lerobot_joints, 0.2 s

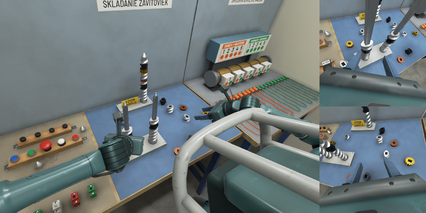R joints 139 88 -123 131 -97 55 25, 450 -292 145, 71 29 -64, 38 -93 0, 62. L joints 123 44 -103 131 -109 56 66, 438 49 165, 63 -42 -65, -55 -83 0, 62. Torso joints 208. Base. Camera 61 175 651, 65 -41 -64, -48 -87 7
{"right_j1.pos": 139.5, "right_j2.pos": 88.4, "right_j3.pos": -122.7, "right_j4.pos": 130.5, "right_j5.pos": -97.2, "right_j6.pos": 55.3, "right_j7.pos": 25.0, "right_grip.pos": 56, "left_j1.pos": 123.1, "left_j2.pos": 43.8, "left_j3.pos": -102.5, "left_j4.pos": 130.9, "left_j5.pos": -109.4, "left_j6.pos": 55.7, "left_j7.pos": 66.2, "left_grip.pos": 56, "t1.pos": 207.9, "forward.pos": 0.0, "left.pos": 0.0, "turn_left.pos": 0.0}

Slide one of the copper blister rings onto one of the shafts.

{"right_j1.pos": 139.4, "right_j2.pos": 88.4, "right_j3.pos": -122.9, "right_j4.pos": 130.6, "right_j5.pos": -97.5, "right_j6.pos": 55.1, "right_j7.pos": 25.1, "right_grip.pos": 56, "left_j1.pos": 123.7, "left_j2.pos": 36.3, "left_j3.pos": -101.6, "left_j4.pos": 132.6, "left_j5.pos": -112.3, "left_j6.pos": 58.3, "left_j7.pos": 76.0, "left_grip.pos": 56, "t1.pos": 209.3, "forward.pos": 0.0, "left.pos": 0.0, "turn_left.pos": 0.0}
